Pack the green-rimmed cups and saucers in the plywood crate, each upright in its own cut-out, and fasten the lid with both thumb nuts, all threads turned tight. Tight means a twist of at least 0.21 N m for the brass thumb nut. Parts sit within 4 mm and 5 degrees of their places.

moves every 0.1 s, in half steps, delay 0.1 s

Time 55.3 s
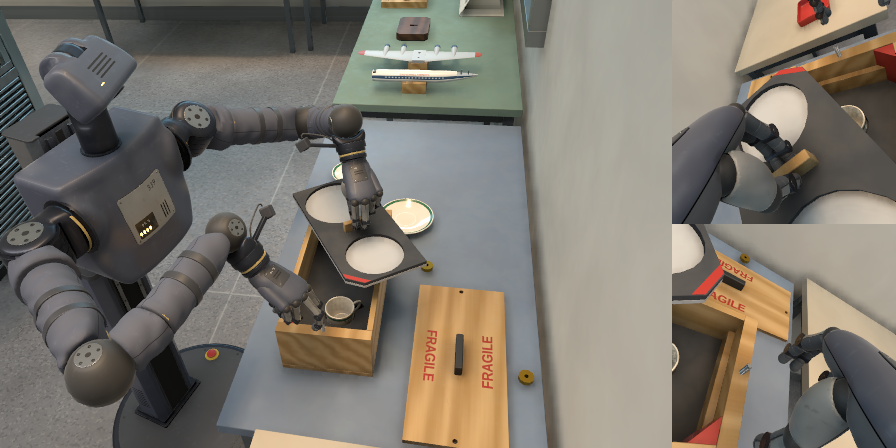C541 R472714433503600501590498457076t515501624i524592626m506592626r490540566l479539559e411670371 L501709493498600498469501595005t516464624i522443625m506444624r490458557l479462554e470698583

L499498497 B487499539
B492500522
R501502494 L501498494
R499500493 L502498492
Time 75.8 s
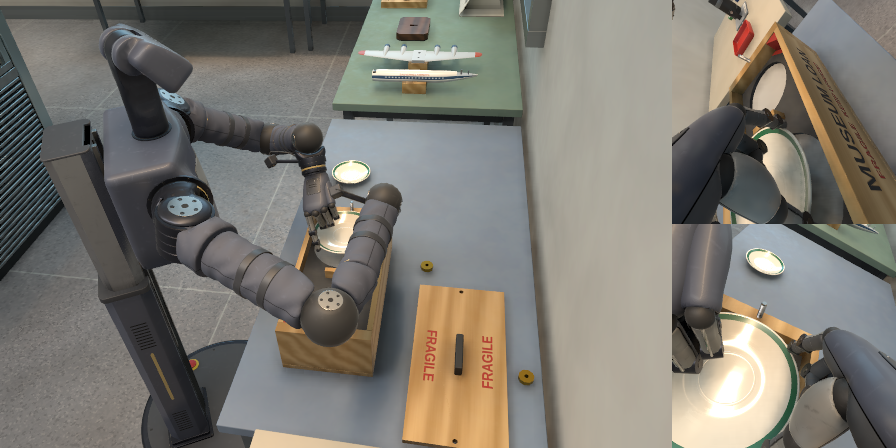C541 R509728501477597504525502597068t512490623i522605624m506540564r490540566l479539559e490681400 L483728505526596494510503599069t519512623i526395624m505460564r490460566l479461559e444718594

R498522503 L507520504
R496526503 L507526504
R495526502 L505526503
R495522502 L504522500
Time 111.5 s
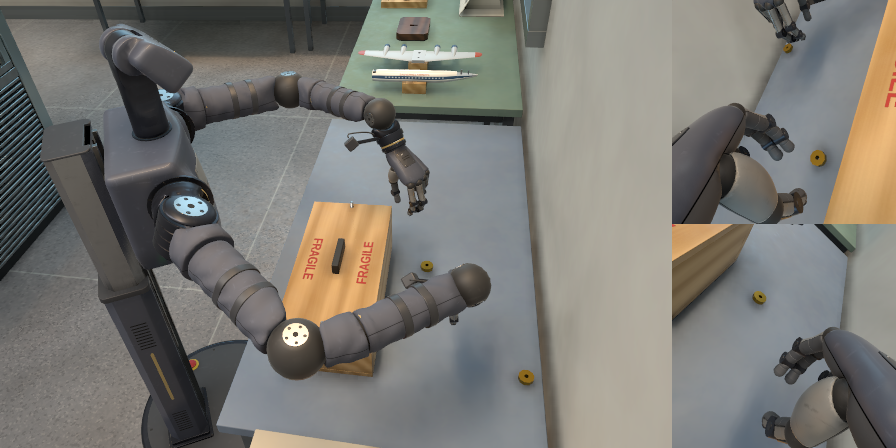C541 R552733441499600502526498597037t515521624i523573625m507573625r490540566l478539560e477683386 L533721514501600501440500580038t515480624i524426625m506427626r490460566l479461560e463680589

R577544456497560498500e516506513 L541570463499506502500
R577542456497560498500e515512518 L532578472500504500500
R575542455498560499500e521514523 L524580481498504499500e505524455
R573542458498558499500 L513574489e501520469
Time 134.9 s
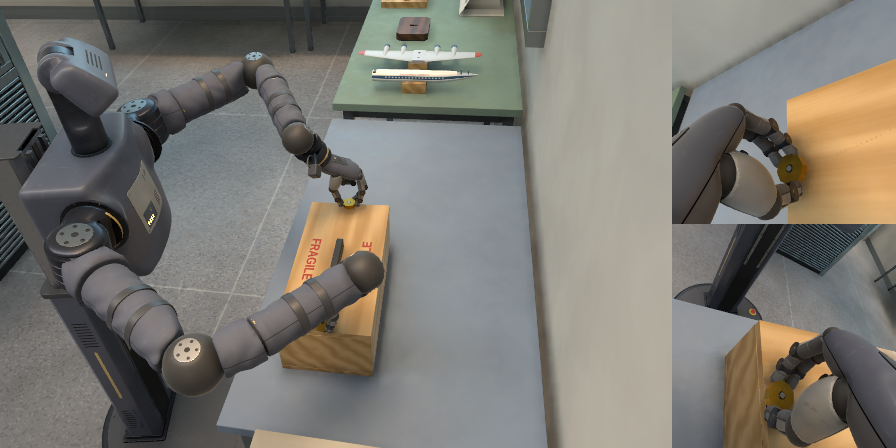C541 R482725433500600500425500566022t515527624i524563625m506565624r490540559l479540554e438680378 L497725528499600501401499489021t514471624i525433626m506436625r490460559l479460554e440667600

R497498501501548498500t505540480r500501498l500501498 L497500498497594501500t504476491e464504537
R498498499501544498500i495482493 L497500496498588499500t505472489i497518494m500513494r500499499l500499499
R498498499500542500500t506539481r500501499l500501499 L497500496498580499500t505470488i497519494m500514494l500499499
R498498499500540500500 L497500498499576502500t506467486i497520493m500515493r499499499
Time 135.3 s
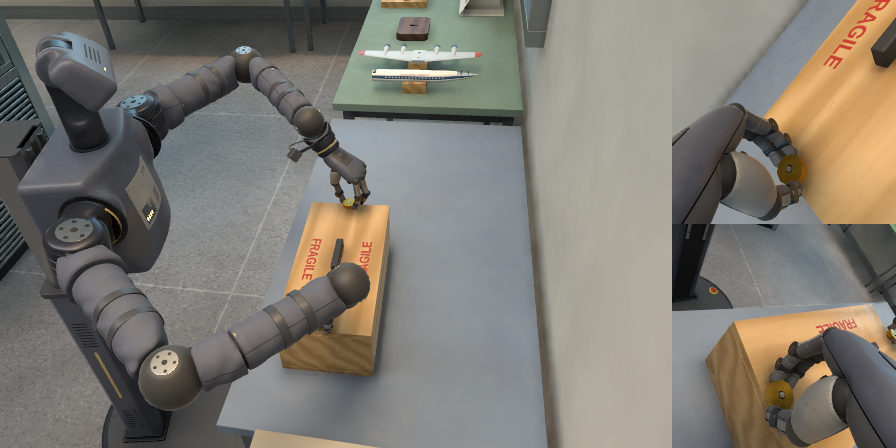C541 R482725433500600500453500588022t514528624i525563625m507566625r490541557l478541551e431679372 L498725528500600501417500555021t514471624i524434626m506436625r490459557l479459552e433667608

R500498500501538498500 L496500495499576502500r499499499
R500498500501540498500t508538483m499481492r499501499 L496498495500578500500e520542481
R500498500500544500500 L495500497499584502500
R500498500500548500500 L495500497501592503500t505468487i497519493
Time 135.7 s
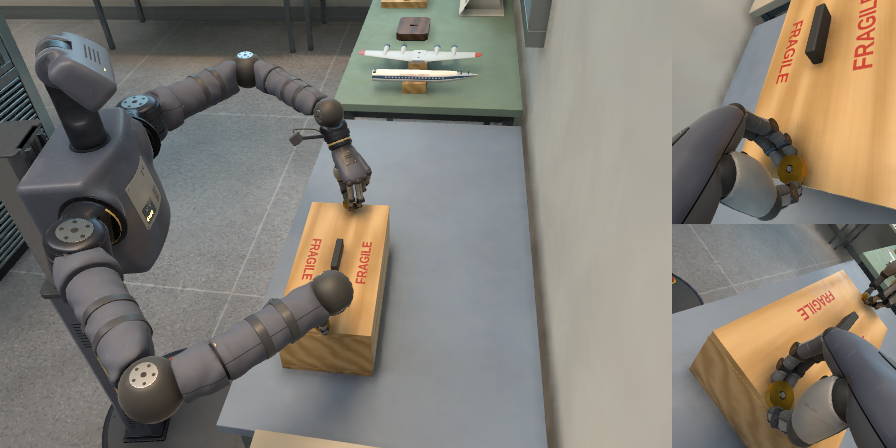C541 R482725433500600500481500598022t512528624i524564625m507566625r490542556l478542551e425679367 L498725528501600500460500591021t514471624i524434626m507436625r490458556l478459551e434673607

R500498500501550498500t511536483i497482493 L493500496501598503500
R500498500501550498500t512536484m498481492e466486479 L491500495501600503500t502469487m499513494
R500498500500536500500t512535484i497483493 L490498497501574503500
Rt513535485i497483494 L489498499501534503500
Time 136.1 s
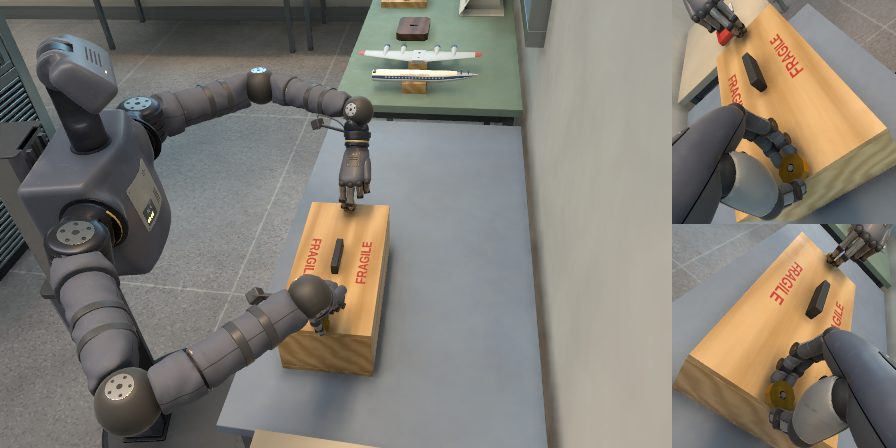C541 R482725433500600500517500599022t510528623i524563625m508567625r489543556l478542551e417678362 L499725528501600500527500596021t519472624i524433626m506438625r490457556l478459551e444678595

R500498500498506499500 Lt496468487m500510495
hold
Rt515535485i497484494
L488498500501504503500
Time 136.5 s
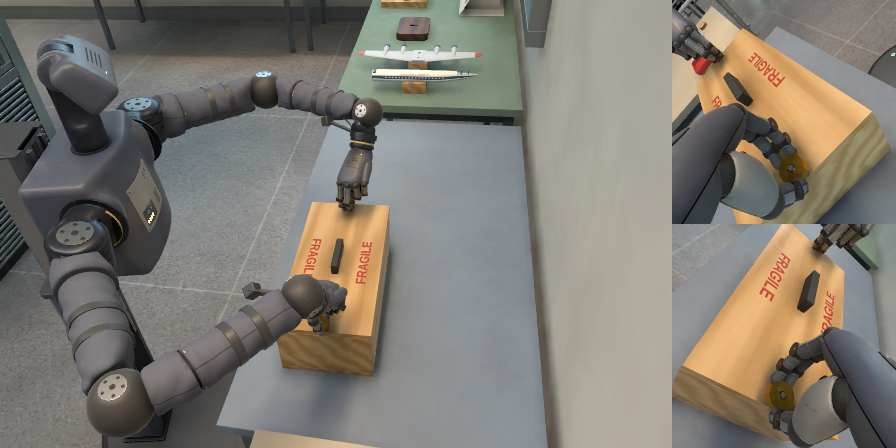C541 R482725433500600500524500597022t510528623i524563625m508566625r489543556l478542551e416677361 L499725527501600500540500592021t521472624i524433626m505439624r490457556l478459551e446678592

R500498500498514499500 L488498500501518503500t494468487m500510496
R500498500498534499500 L488498500501536503500
R498498499500544500500t515534485m497482492 L490498501501546503500
R498498499500546500500 L491498500501548503500t492469487
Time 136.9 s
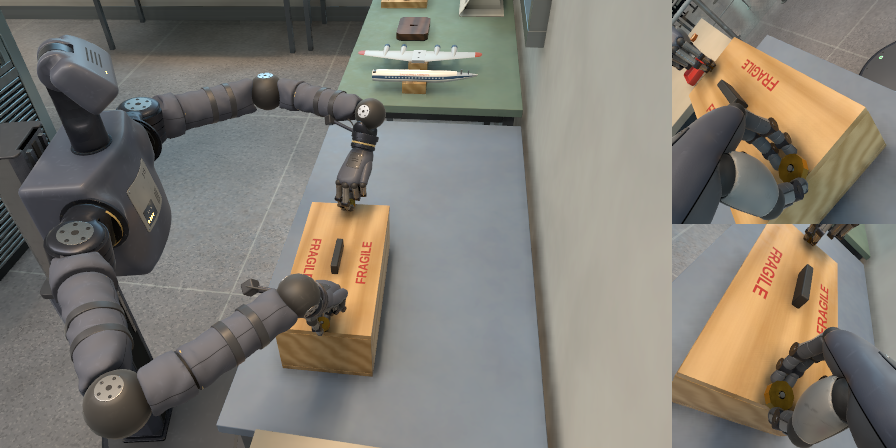C541 R482725433500600499534501594022t511528624i524563625m508566625r489543556l478542551e414677361 L499725527501600500550500586020t520471624i524433626m504439625r490457556l478459551e448679589

R500498500500534500500t516534485 L490498501501536503500e517492469
R500498500499518497500t516535484 L490498501t491470488i497519494m502509496
Rt506535483i497483493m500480490
Rt505536482i497483493 Lt490470488
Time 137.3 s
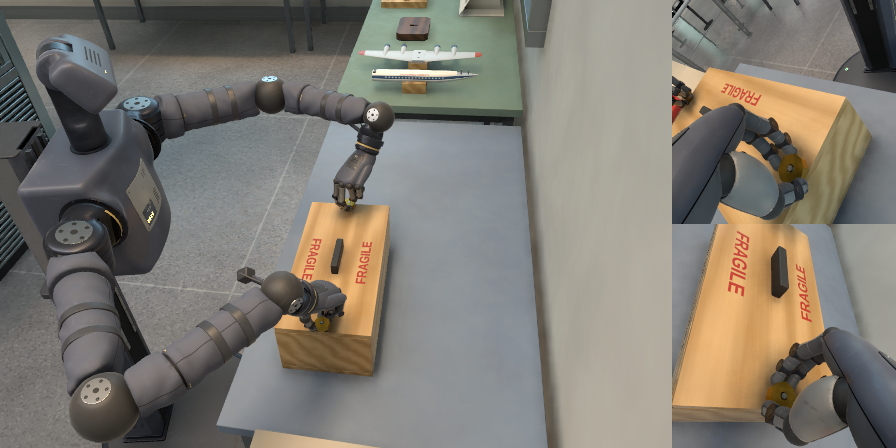C541 R482725434500600500555500584019t520530623i524562624m505566625r489543556l478542551e411676359 L499725527501600499568500573020t521471624i524434626m504439625r490457556l478459551e451678583

L490498501503506504500t489471488i498518494m501508495
R503498495500516500500t505537482m500479490 L490498501503518504500
R503498495500534500500t504537482i497483493 L490498501502534501500t488472489i497517495m501508496
R503498495498546499500 L490498501502544501500t488471488i497517495m502510496
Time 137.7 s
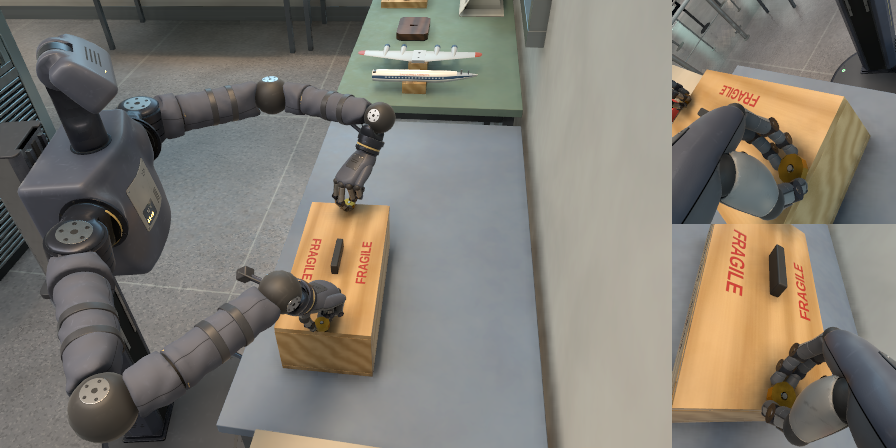C541 R482725434500600500558500581019t519530623i524561624m505566625r489543556l478542551e411676359 L499725527501600499571500570020t520471624i525434626m504439625r490457556l478459551e452677582

R503498495498548499500t503535483 L493498501501546503500t491470487m502511495
R503498495500536500500 L494498499503534504500t492470488
hold
Rt503534484i497484494m499480490 Lt492471489i496516495m501510496
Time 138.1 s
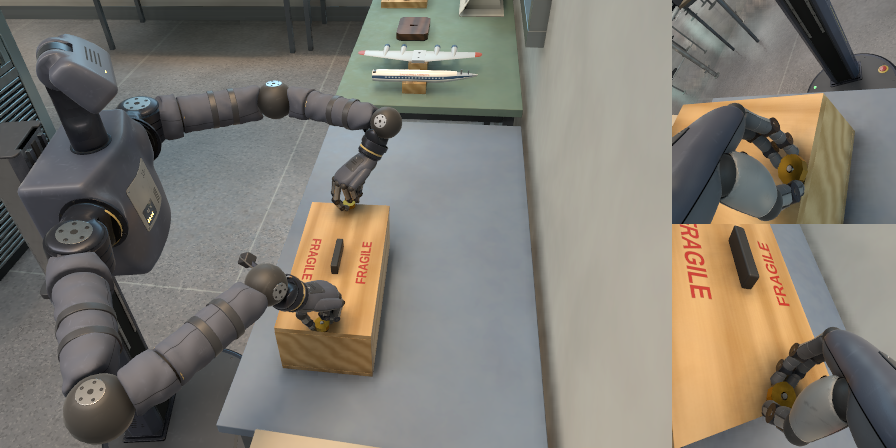C541 R482725434500600500579500561019t519530623i524561624m506566625r489543556l478542551e410676358 L498725527501600499588500548021t516472624i526434626m505437625r490457556l478459551e454677575

hold
Lt492472489i496515495
Rt502534484 L494498503502516501500
L494498503502530501500
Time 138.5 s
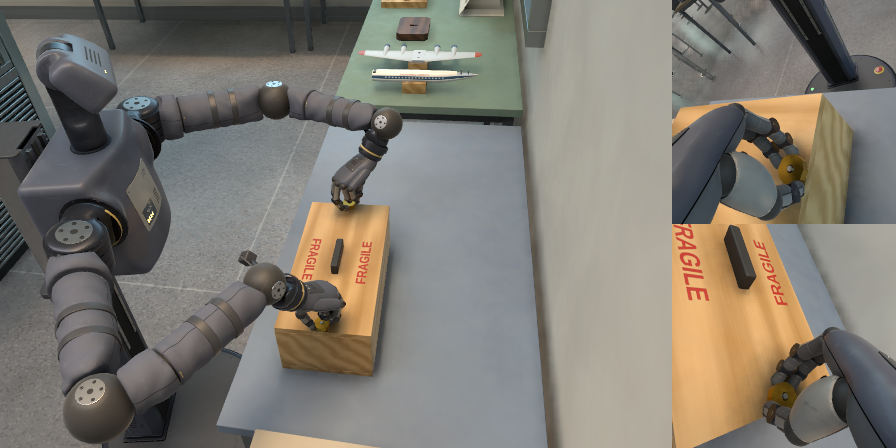C541 R482725434500600500580500560019t519530623i523561625m504566625r489543556l478542551e410676358 L498725527501600499588500547021t516472625i526434626m505438625r490457556l478459551e455677574

L494498503503526502500
L494498503503514504500i497517495
Lt491471488
Rt501534484m502480490
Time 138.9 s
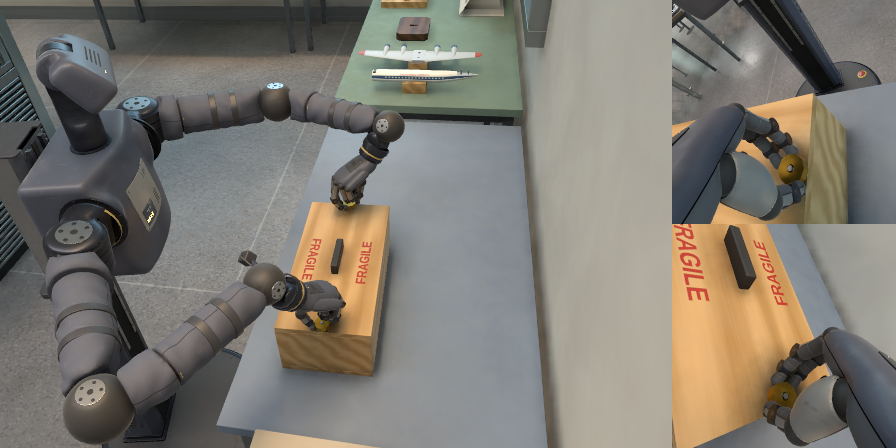C541 R482725434500600501580500560019t518530623i523562625m503566625r489543556l478542551e410676358 L498725527501600499594500535021t517472625i525434626m505438625r490457556l478459551e456677571

R498500499500500500500 L498498499500500500500
hold
hold
L497500501
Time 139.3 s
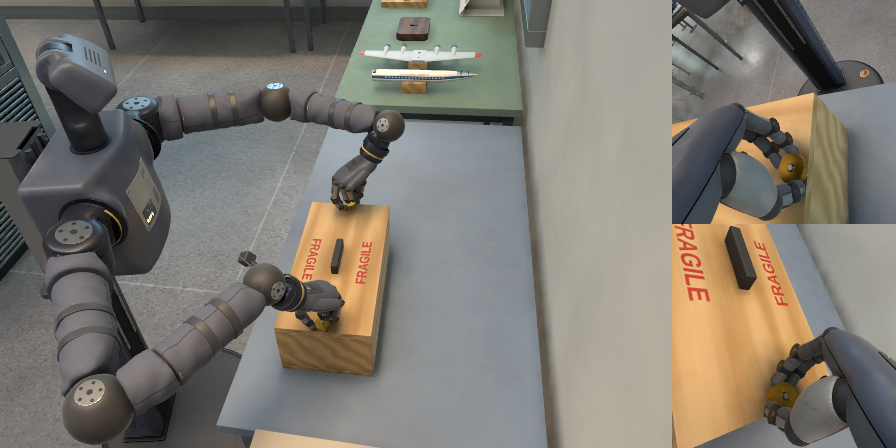C541 R482725434500600501580499560019t517530623i523562625m506567625r489543556l478542551e410676358 L498725527501600498593500537021t517472624i526434626m505438625r490457556l478459551e455677571

hold
Rt501533485i498485494m499479490 L500500500500500500500
hold
hold
hold
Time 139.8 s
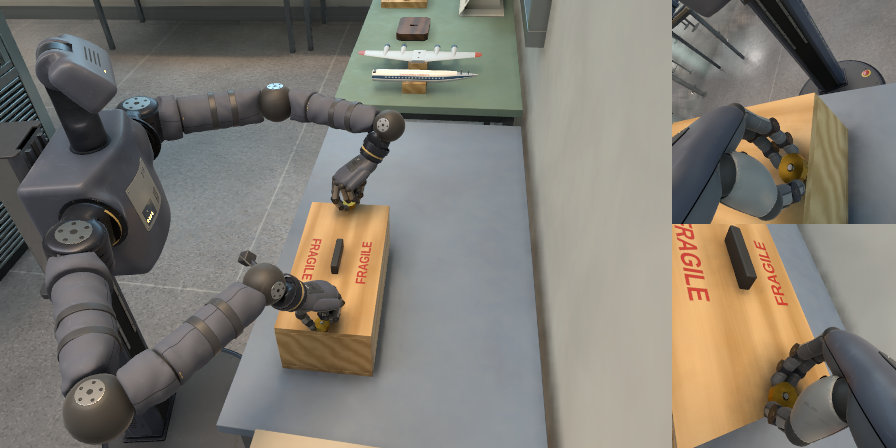C541 R482725434500600501580500560019t517530623i523561625m505567625r489543556l478542551e410676358 L498725527501600498593500538021t516471624i526433626m505437625r490457556l478459551e455677571

R502498497500496500500t500521493i499491497m500487495 L495498502502502501500t494483495i497511497m501506498
R504498493498492499500t500504499i500498499m500497499 L492498502503500502500t499497500i500502500m500501500
R502498492498490499500t500499500i500501500m500501500 L492500502502496501500t500501500i500499500m500499500
R502494492498492499500t499498500i499502500m500503500 L494496503502494501500t499501499i500497500m500497500
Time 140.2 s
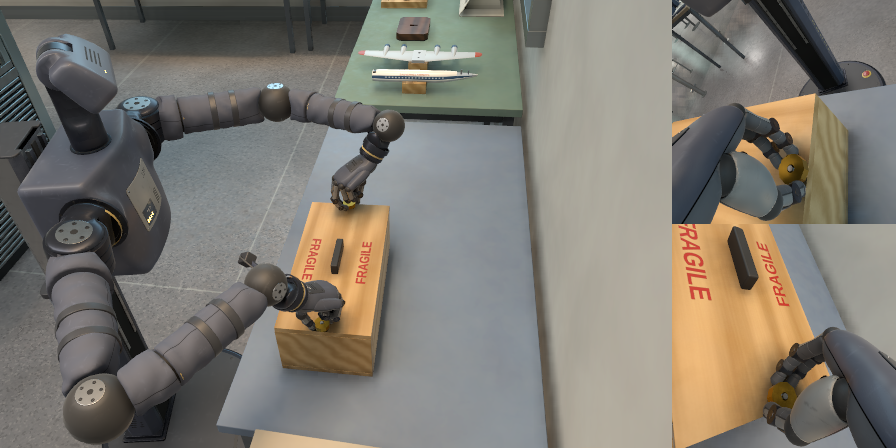C541 R482725434500600500578500562020t518529624i524562625m505567625r489543556l478542551e410676358 L498725527500600499592500539023t517473625i526434626m505438625r490457556l478459551e455677572

R501474494498496499500t498497500i499503500m500503500 L495480504t499501499i500495500m500495500
R500450496t498493500i499505500m500506500r500499501l500499501 L498458503500498500500t500503499i500493499m500493499r500501501l500501501e498472508
R498424495500504500500t498487500i500513500m500512500r501497503l500500503 L496438507500488500500t499512500i499488499m501486500r500503503l501502503e495456522
R498410492500510500500m501508500r500498506l500499504e502486501 L490430515500474500500t499510500i498491499r500502506l501502505e485458540
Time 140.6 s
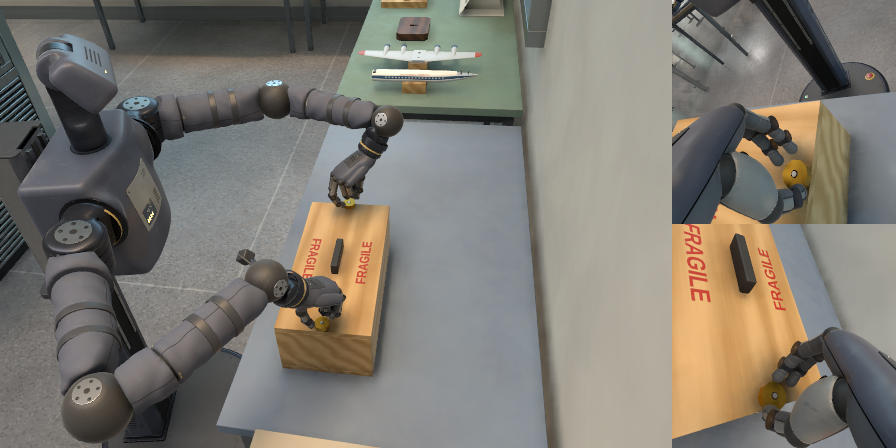C541 R482720433501600499576500565029t517525624i523567625m505572625r489542556l478542551e410674358 L497721528500600500591500542031t516476624i526429626m505432625r490458556l478459551e455675573

R496422491499512502500t499493501r500499504l501498506 L485440524500460500500t499506500e474472559
R498446492499510502500r500500503 L484452530500450500500i499499500r500500503
R500470496500506500500r500500502l501500502 L484462532500448500500i500501500r500500502l500500502
Rr500500502l500500502 L484470528500454500500i500501500r500500502
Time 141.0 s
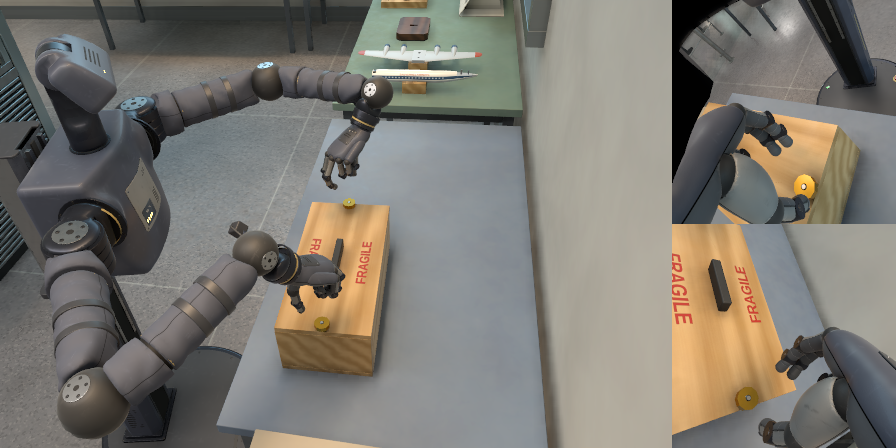C541 R482704431500600499580500560050t515514624i523579625m506580625r490540562l478540557e410671358 L495708532500600500576500565051t515486624i524420625m506421626r490460562l479461556e450668585

Rr500500502 L488478518497466501500r500500502l500500502
Rr500500502 L491486511499476502500r500500502
Rr500500502l501499501e497488498 L496494507500488500500r500500502l501500502e493500512
Rr500500502 Le498494503
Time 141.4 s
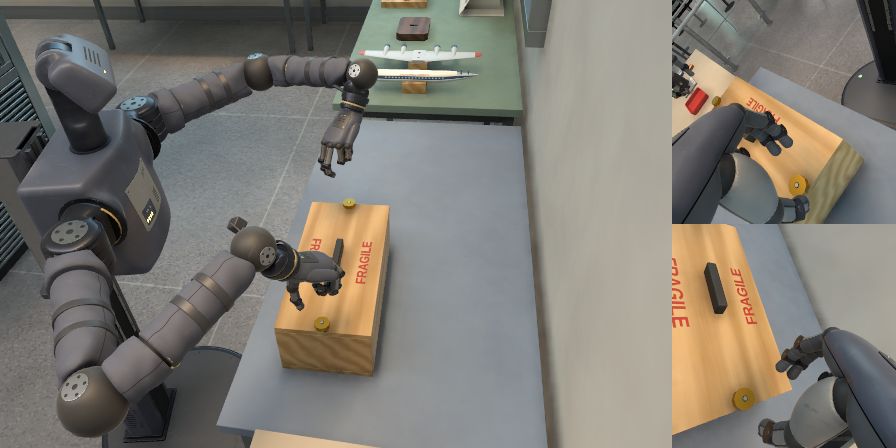C541 R481702431500600499581500559051t515514625i523579625m506580625r490540564l478540559e410671358 L492703537500600500555500583051t515486624i524421625m506421626r490460564l478461558e444667595

hold
hold
hold
hold
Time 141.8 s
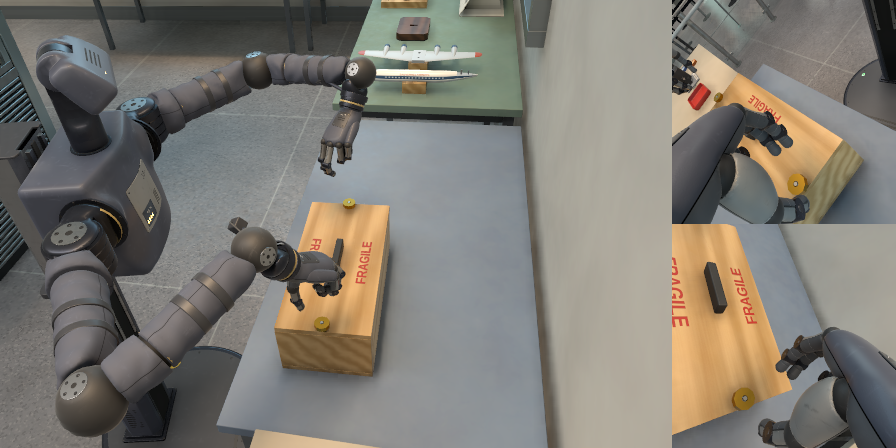C541 R482703430500600499581500559051t515514625i523579625m506580625r490540566l479539560e409670358 L492702537500600500554500584051t515486624i524421625m506421626r490460566l479461559e443666596

R501518503t500503500i500499500m500499500
R502540505t500511499i500495500m500495499r500501498l500501498
R501560510t500504500i500498500m500498500r500501500l500500499
R502570513t500498500r500500501
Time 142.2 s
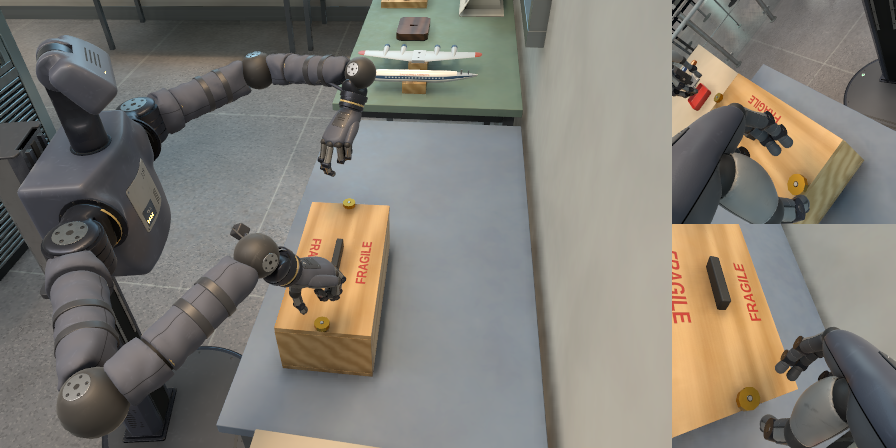C541 R482708431500600499581500559041t515520624i523576625m506577625r490540565l479539559e410671358 L492702537500600500554500584051t515486624i524421625m506421626r490460566l479461559e443666596

R501568510l500500501e502512501
R500556504
R500544500t500499500
R498534499
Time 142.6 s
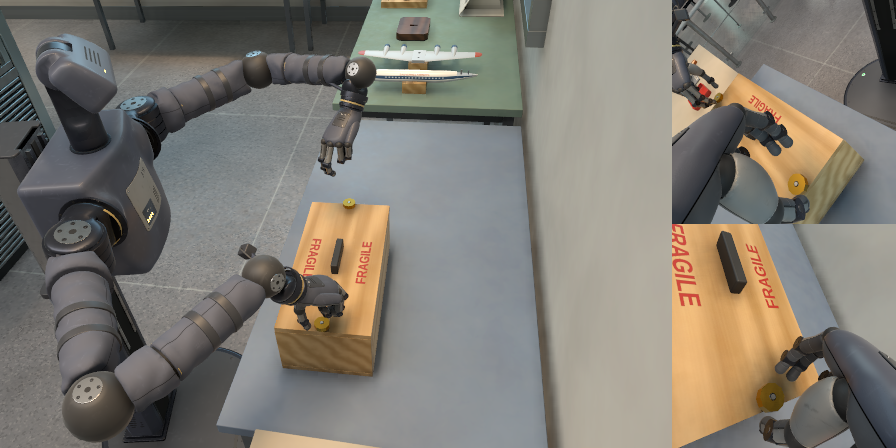C541 R482722433500600499581500559046t515516624i523577625m506577625r490540566l478539560e410674358 L492702537500600500554500584051t515486624i524421625m506421626r490460566l479461559e443666596

R500518500 L500500500
R500506500
hold
hold
R498498499500498500500t500505500i500496500m500496500
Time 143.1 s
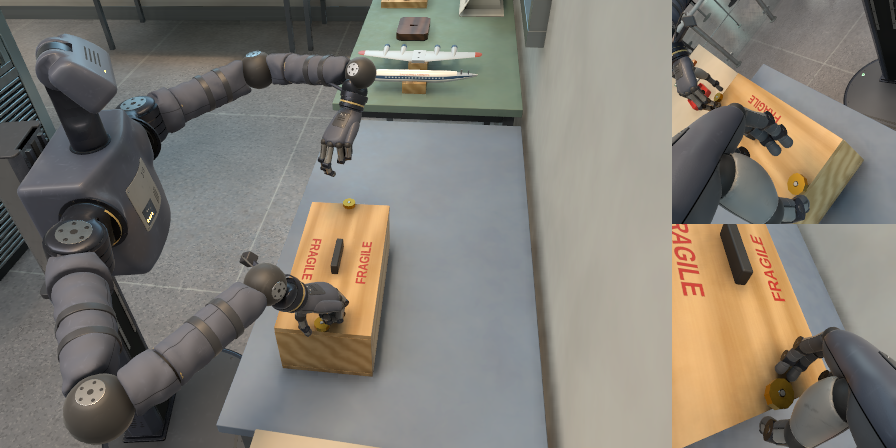C541 R482725433500600499581500559046t515516624i523577625m506577625r490540566l478539560e410676358 L492702537500600500554500584051t515486624i524421625m506421626r490460566l479461559e443666596

R498496499t500512500i500488500m500488500
R498496499t500512500m500488500
Rt500511500i500489500m500488500
Rt500502499i500499499m500499499r500500499
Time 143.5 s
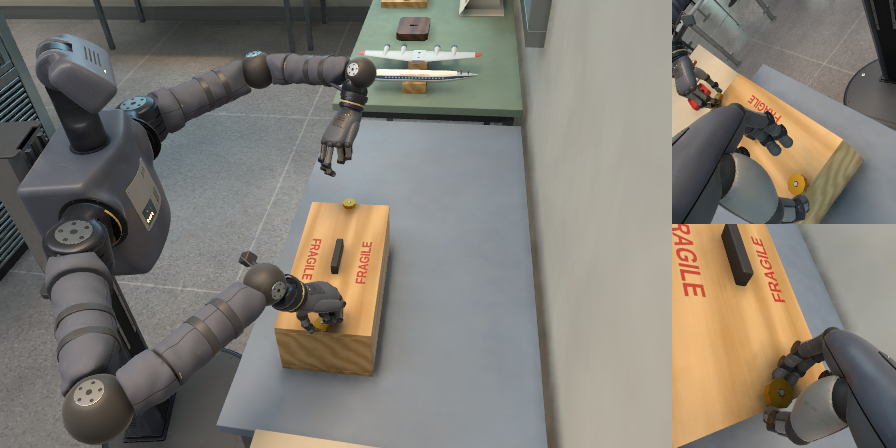C541 R482725433500600499580500559026t515527625i524568626m506568626r490540566l478539560e410676358 L492702537500600500554500584051t515486624i524421625m506421626r490460566l479461559e443666596

Rt501515494i499493497m500493495r500500497l501500498
Rt503532486i498486494m499485492
R498498499500502500500t505538481i497480493m499480491r500500497l501500497
Rt504536482m499480491r500500497
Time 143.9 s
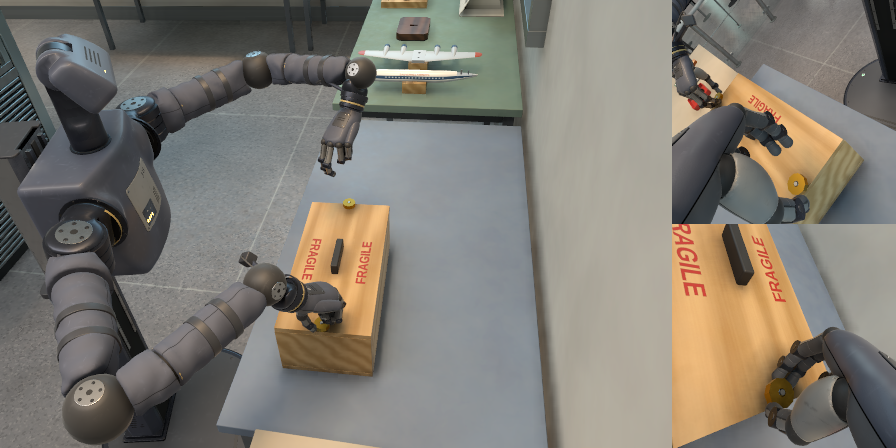C541 R482725433500600499580500559022t516531623i524566625m506568625r490540564l479539558e410676358 L492702537500600500554500584051t515486624i524421625m506421626r490460566l479461559e443666596

R500498500500504500500t504538481i497478492m500477490r500500497l500500498
R500498500500522500500m500477490r500500497l500500498
R500498500500542500500t505538481r500500497l500501498
R500498500500550500500l501501498
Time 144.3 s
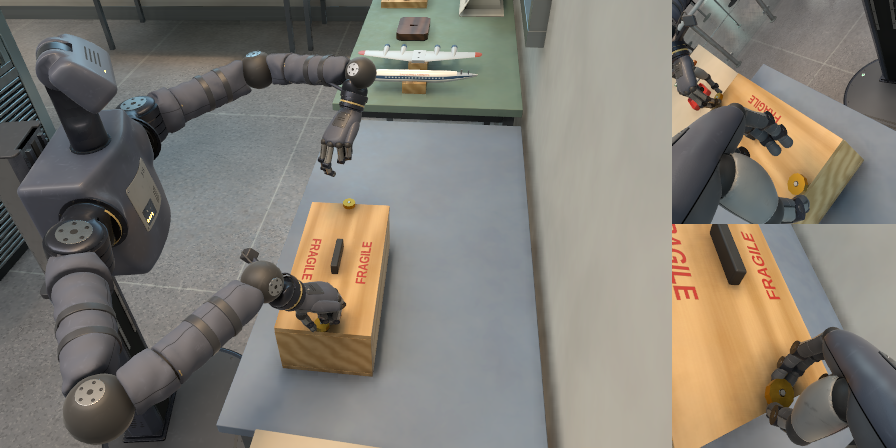C541 R482725433500600499587500550021t514531623i524565625m508568625r490540560l479539555e410676358 L492702537500600500554500584051t515486624i524421625m506421626r490460566l479461559e443666596

R501498498500552500500t508538480m497476489r500501497l500501498
R502498497500552500500
R501498494498548499500t514538481i497483494l500501498
R502498492498532499500e518494508
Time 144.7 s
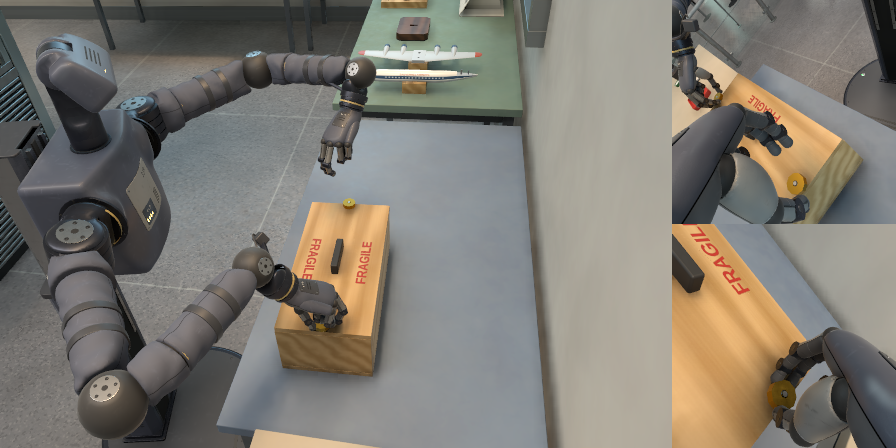C541 R482725434500600500599500515019t507531622i525563624m504568625r490541557l479541552e414677360 L492703537500600500554500584051t515486624i524421625m506421626r490460566l479461559e443666596

Rt517537481r500501499l500501499e509494505
hold
Rt518536482m501478490r499502499
R499500497500500500500t518535483
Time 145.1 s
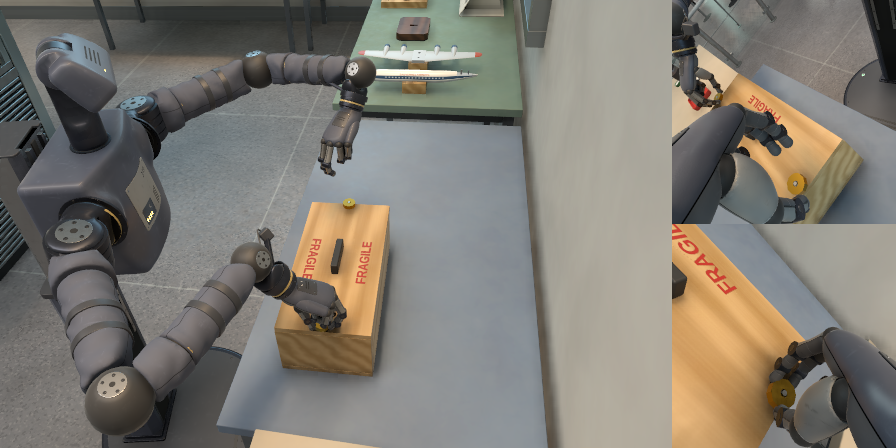C541 R482725434500600500600500506019t507532622i526563624m504568625r490542556l478542551e416677361 L492702537500600500554500584051t515486624i524421625m506421626r490460566l479461559e443666596

hold
Rt519535483i495483493
hold
R500500500500500500500
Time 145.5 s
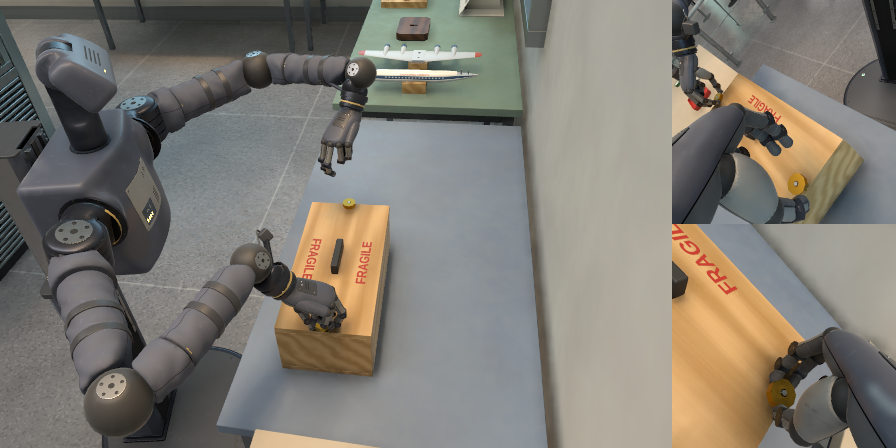C541 R482725434501600500600499507019t509531623i526563625m504568625r490543556l478542551e416677361 L492702537500600500554500584051t515486624i524421625m506421626r490460566l479461559e443666596

Rt519536482i495482493
hold
hold
Rt517535483m502479490
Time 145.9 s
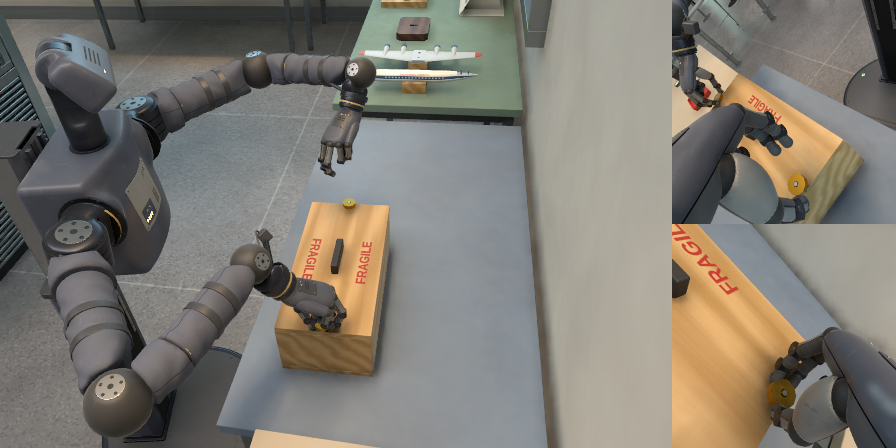C541 R482725434501600500600499509020t510531623i525563625m503568625r490543556l478542551e416677361 L492702537500600500554500584051t515486624i524421625m506421626r490460566l479461559e443666596

R500498496499500502500t510518494i497491497m501490496
R501498494499496502500t499500500i501500500m499500500
R501498494499494502500t499499500i500501500m499501500
R501494494499494502500t500498500i500503500m499502500
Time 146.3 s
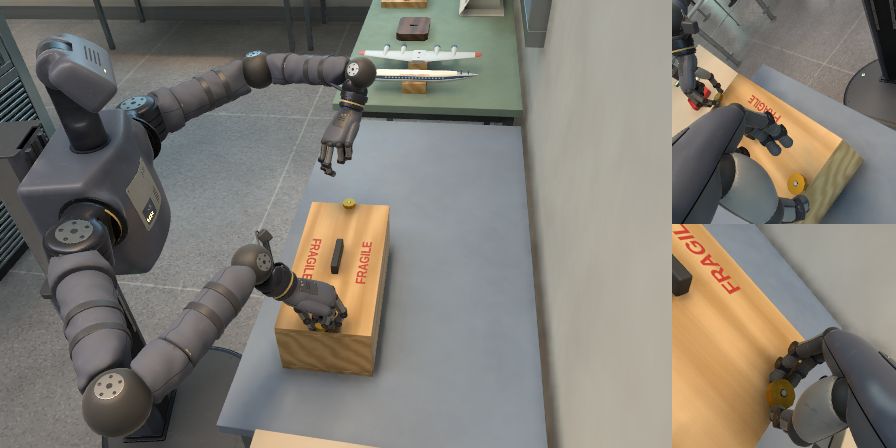C541 R482725434500600500599500512022t510529623i526564625m504569625r490543556l478542551e415677361 L492703537500600500554500584051t515486624i524421625m506421626r490460566l479461559e443666596

R500474496t500497500i499504500m500503500
R500450496t502490500i499508500m500508500r500499502l500499502
R497424494t503486501i498512500m502511500r500499504l501498503
R495410488t504489501i499510500m502507500r501497505l501498506
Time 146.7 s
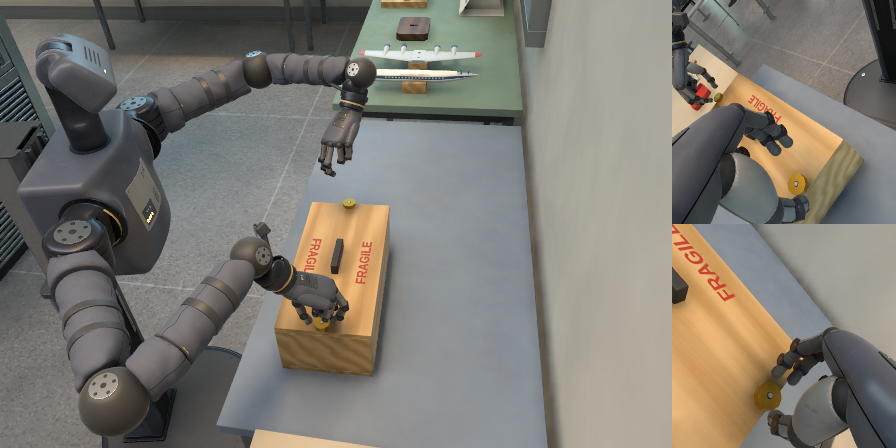C541 R482718433499600500599501513036t511522623i525572625m503576625r490542557l478541552e415675361 L492702537500600500554500584051t515486624i524421625m506421626r490460566l479461559e443666596

R494422485i499505500m502502500r500499506l500499504
R494446485l500500503
R499472490t501500500r500501503l500500502
R500492496r500500502
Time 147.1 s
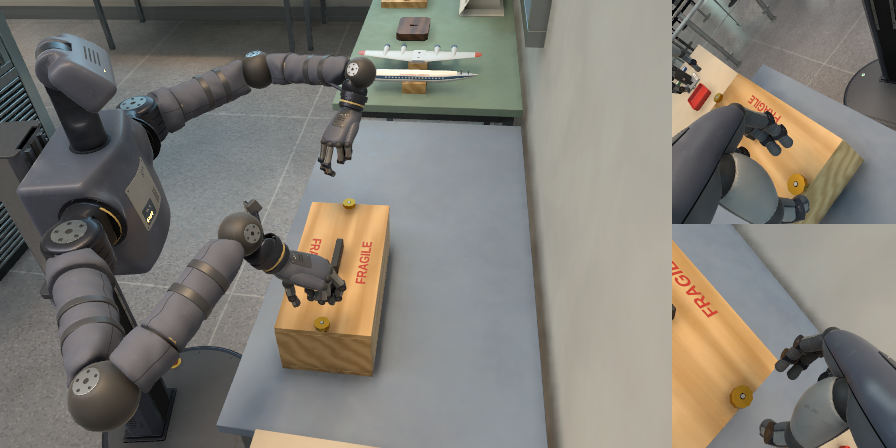C541 R481703430499600500599501513051t514514624i524579625m506580625r490541564l478540557e413670360 L492702537500600500554500584051t515486624i524421625m506421626r490460566l479461559e443666596

Rr500500502
Rl501500501
Rr500500501
hold
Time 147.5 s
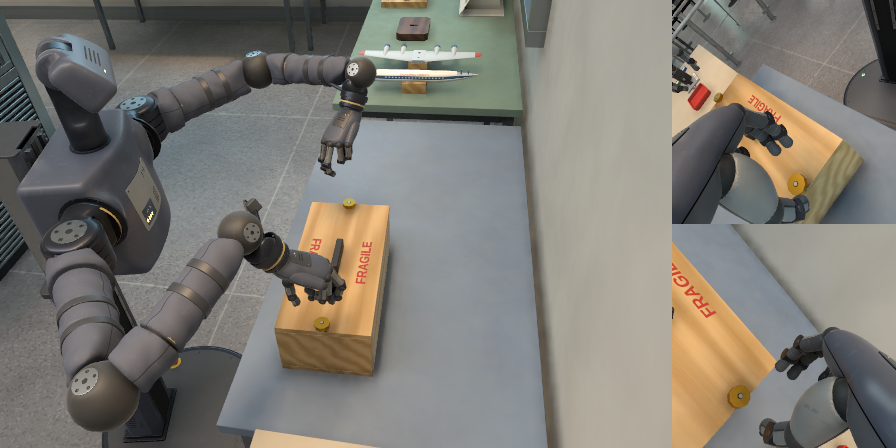C541 R481702429499600500599501513050t515514624i524579625m506580625r490541566l479540559e413670360 L492702537500600500554500584051t515486624i524421625m506421626r490460566l479461559e443666596

hold
hold
hold
hold
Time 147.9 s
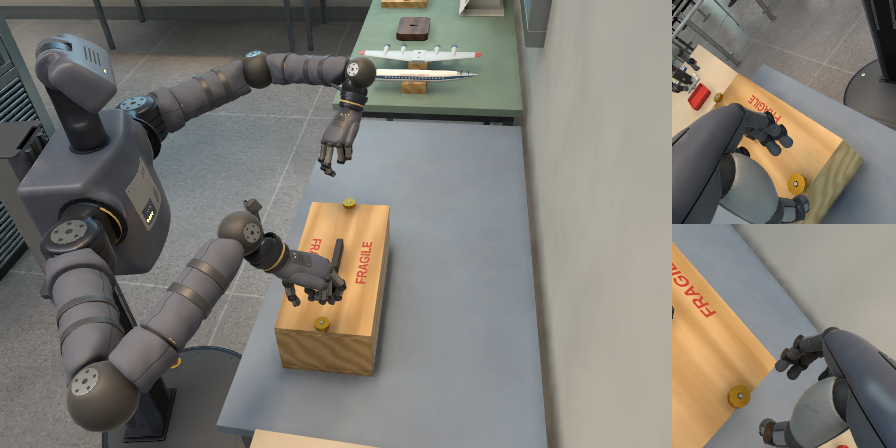C541 R481702429499600500599501513050t515514624i524579625m506580625r490541566l479540559e413670360 L492702537500600500554500584051t515486624i524421625m506421626r490460566l479461559e443666596

done
